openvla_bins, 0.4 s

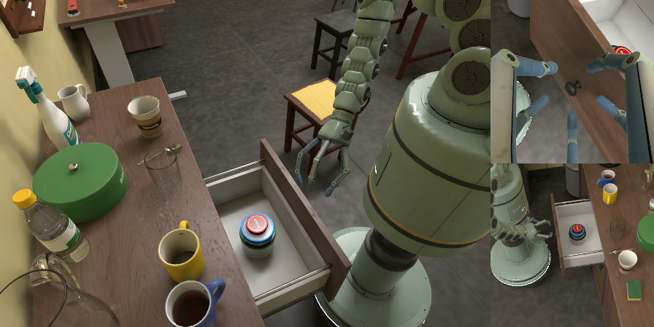R 202 68 858, -33 94 10, -59 -29 76, 74, tips 0 -43 192, 41 -13 192, 26 35 191, -25 35 191, -41 -13 191. Camera 851, -4 -67 -74

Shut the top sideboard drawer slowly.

126 154 154 126 126 144 103 128 128 128 128 128 128 128 128 128 128 128 128 128 128 128
